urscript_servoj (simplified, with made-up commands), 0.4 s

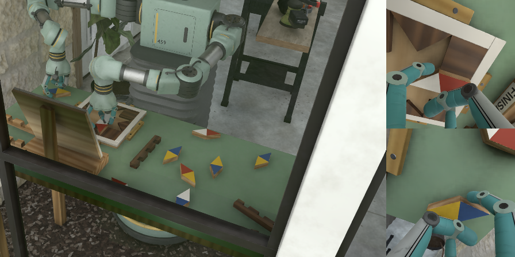R joints 94 82 -107 132 -127 96 -62, 303 -384 21, 0 0 -100, -11 -99 0, 53, tips 0 28 102, 33 19 147, -32 19 146. L joints 79 -6 -83 76 -141 117 88, 456 -124 34, 0 0 -100, 69 72 0, 54, tips 0 -29 102, 33 -19 147, -33 -19 146. Torso joints 308. Base. Camera 1637 435 989, -80 -16 -58, -27 95 12
right: servoj([1.6355, 1.4305, -1.8752, 2.3053, -2.2246, 1.6737, -1.0798])
right: rq_move(160)
right: set_thumb([0.000, 0.028, 0.102])
right: set_index([0.033, 0.019, 0.147])
right: set_middle([-0.032, 0.019, 0.146])
left: servoj([1.3760, -0.1085, -1.4497, 1.3192, -2.4648, 2.0387, 1.5326])
left: rq_move(158)
left: set_thumb([0.000, -0.029, 0.102])
left: set_index([0.033, -0.019, 0.147])
left: set_middle([-0.033, -0.019, 0.146])
set_torso([0.308])
set_base([0.000, 0.000, 0.0000])

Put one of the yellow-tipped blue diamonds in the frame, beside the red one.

right: rq_move(174)
right: set_index([0.025, 0.014, 0.146])
right: set_middle([-0.024, 0.015, 0.146])
left: rq_move(159)
left: set_thumb([0.000, -0.028, 0.102])
left: set_index([0.033, -0.019, 0.146])
